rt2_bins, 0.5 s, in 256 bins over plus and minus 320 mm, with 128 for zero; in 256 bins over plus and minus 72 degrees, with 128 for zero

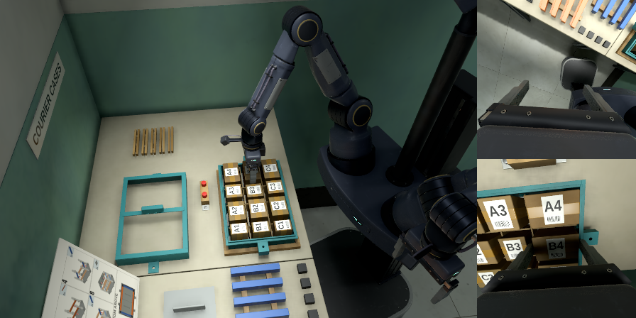R 378 -278 82, 0 0 -100, -34 -94 0, 92. L 289 333 311, 0 0 -100, 0 -100 0, 110. Base. Camera 820 522 1135, -30 -60 -74, -90 45 0

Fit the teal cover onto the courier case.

0 162 127 143 126 124 128 135 128 128 128 128 128 128 0 128 128 128
